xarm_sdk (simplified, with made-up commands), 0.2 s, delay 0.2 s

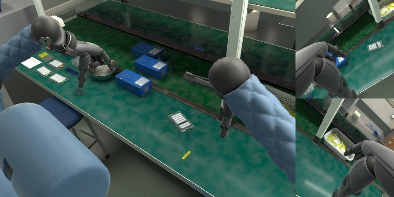R 590 -128 307, 0 0 -100, 100 0 0, 71, tips 17 -13 122, 29 105 124, 6 44 75, -13 40 67. L 508 315 307, 0 0 -100, -100 0 0, 71, tips 17 13 122, 29 -105 124, 6 -43 77, -13 -40 70. Camera 95 -333 807, 54 55 -64, 67 -74 -9
right.set_servo_cartesian([590.2, -128.2, 306.9, -179.8, 0.1, 89.9])
right.set_gripper_position(628)
right.move_thumb(16.8, -13.0, 121.8)
right.move_index(29.0, 105.0, 123.6)
right.move_middle(5.6, 44.0, 75.0)
right.move_ring(-13.1, 40.3, 66.7)
left.set_servo_cartesian([507.6, 315.0, 307.4, 179.9, -0.1, -90.0])
left.set_gripper_position(625)
left.move_thumb(16.9, 13.0, 121.8)
left.move_index(29.0, -105.0, 123.6)
left.move_middle(5.6, -43.3, 76.5)
left.move_ring(-13.0, -39.5, 69.6)

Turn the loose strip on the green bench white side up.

right.set_servo_cartesian([598.1, -99.8, 262.8, -179.7, 0.2, 102.2])
right.set_gripper_position(415)
right.move_thumb(16.9, 2.9, 123.4)
right.move_index(26.9, 84.5, 118.4)
right.move_middle(5.6, 44.0, 74.8)
right.move_ring(-13.1, 40.3, 66.6)
left.set_servo_cartesian([514.5, 300.0, 295.8, 176.6, -7.1, -86.0])
left.set_gripper_position(415)
left.move_thumb(16.9, -2.9, 123.4)
left.move_index(26.9, -84.5, 118.4)
left.move_middle(5.6, -43.9, 74.8)
left.move_ring(-12.9, -40.4, 66.8)
